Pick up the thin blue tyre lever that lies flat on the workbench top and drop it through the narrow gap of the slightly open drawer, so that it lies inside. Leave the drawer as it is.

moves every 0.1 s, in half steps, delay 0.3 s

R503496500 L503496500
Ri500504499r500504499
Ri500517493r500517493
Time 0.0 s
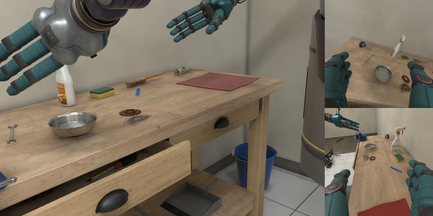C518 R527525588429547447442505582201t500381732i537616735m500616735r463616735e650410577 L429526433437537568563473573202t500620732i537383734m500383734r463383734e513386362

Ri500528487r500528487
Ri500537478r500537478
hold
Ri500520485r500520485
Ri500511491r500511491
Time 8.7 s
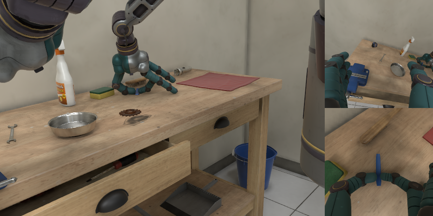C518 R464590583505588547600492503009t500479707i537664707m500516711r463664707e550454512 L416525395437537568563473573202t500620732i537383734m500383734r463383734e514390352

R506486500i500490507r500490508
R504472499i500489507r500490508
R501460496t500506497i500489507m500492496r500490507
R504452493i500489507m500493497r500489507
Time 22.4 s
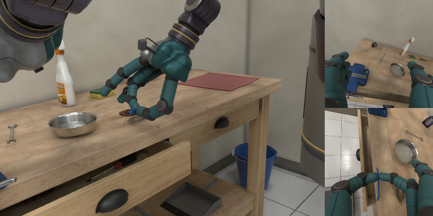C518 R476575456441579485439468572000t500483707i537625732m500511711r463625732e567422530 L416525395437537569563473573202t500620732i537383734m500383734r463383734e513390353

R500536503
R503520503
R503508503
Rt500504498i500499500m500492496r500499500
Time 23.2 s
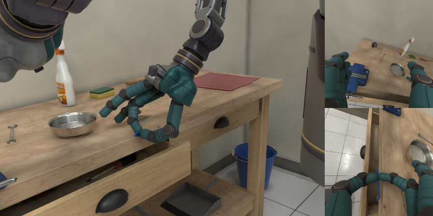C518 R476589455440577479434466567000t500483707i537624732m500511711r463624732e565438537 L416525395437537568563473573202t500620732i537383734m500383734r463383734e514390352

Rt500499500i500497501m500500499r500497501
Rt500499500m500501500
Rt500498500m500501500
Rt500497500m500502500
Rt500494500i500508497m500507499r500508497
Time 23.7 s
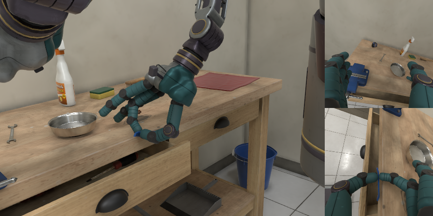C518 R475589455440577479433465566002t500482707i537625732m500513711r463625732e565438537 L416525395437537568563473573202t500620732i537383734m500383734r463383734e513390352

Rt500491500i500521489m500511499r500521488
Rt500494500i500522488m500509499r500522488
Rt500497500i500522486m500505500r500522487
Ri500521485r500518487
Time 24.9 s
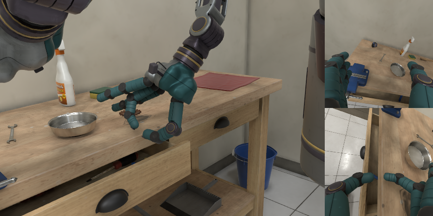C518 R476584455439577479434465566038t500466708i537663707m500532711r463653716e567432536 L416525395437537569563473573202t500620732i537383734m500383734r463383734e513390352

R516420504t500482506m500519506r500506494
R516424504t500480502m500518502r500506494
R514438503t500482499m500519501r500506494e525446489
R510456504t500482498m500519500r500507494e518464493
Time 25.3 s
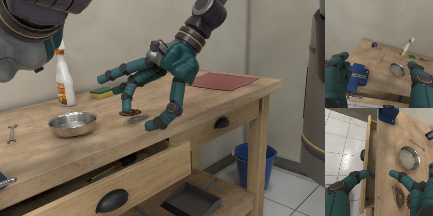C518 R478569456439577479434465566082t500443732i537664707m500554734r463657713e573416534 L416525395437537569563473573202t500620732i537383734m500383734r463383734e513390352

R506476503t500482499m500519500r500507494e508484494
Rt500481500m500519500e500494494
R503496500t500482500m500518500r500506494
Rt500480500m500518499r500506494
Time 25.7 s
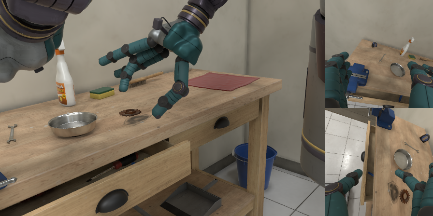C518 R480558457440577479433465566127t500421732i537664707m500577735r463657713e578407533 L416525395437537569563473573202t500620732i537383734m500383734r463383734e513390352

Rt500482500m500518499r500506494
Rt500480500m500518500r500504496
Rt500489501m500514500
hold
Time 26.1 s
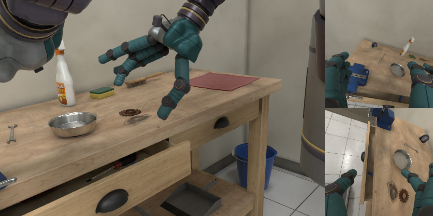C518 R480558457440577479433466566172t500399732i537664707m500600735r463659711e578407533 L416525395437537569563473573202t500620732i537383734m500383734r463383734e513390353

Rt500496500r500504496
Rt500496499r500504496
Rt500496499r500504496
Rr500508493
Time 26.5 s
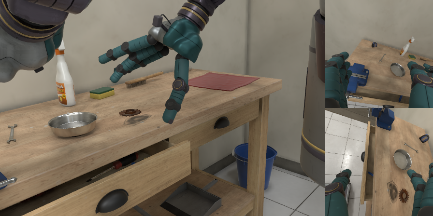C518 R480558457440577479433465566201t500385733i537664707m500617735r463657713e578407533 L416525395437537568563473573202t500620732i537383734m500383734r463383734e513390353

Rr500509492
hold
Rr500506494
Rr500506494
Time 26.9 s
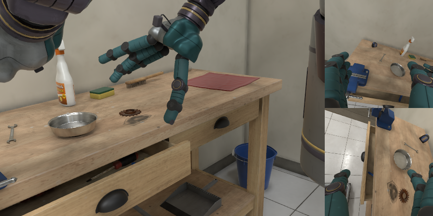C518 R480558457440577479433466566201t500381732i537664707m500617735r463657713e578407533 L416525395437537568563473573202t500620732i537383734m500383734r463383734e513390353

Rr500506494
Rr500506494
hold
hold
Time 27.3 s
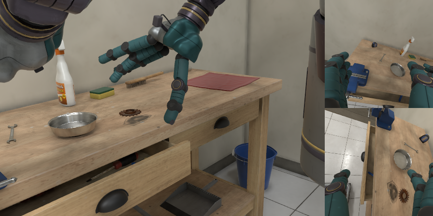C518 R480558457440577479433465566201t500380732i537664707m500617735r463659711e578407533 L416525395437537568563473573202t500620732i537383734m500383734r463383734e513390353

hold
hold
Rr500506494
hold
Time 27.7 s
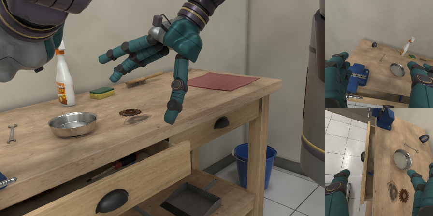C518 R480558457440577479433466566201t500380732i537664707m500617735r463658712e578407533 L416525395437537568563473573202t500620732i537383734m500383734r463383734e513390353

hold
Rr500507494
hold
hold
Rr500503497
done
